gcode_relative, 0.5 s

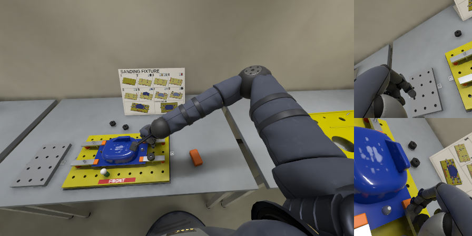R 475 35 88, 0 0 -100, 87 50 0, 42, tips 15 20 124, 24 74 125, 8 79 127, -10 41 66, -21 39 60. L 361 469 302, -1 0 -100, -100 -9 1, 20, tips 15 -23 124, 15 -71 125, 6 -43 74, -10 -40 66, -21 -39 60. Base. Head -14 46. Camera 129 -18 600, 67 -16 -72, -24 -97 0

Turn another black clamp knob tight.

T1 G91 G1 X22.9 Y-31.4 Z0.1 A0.0 B0.0 C0.0 S39.7
T1 M100 (middle) -1.8 -7.6 -1.8
T2 G91 G1 X0.0 Y0.0 Z0.0 A0.0 B0.0 C0.0 S19.6
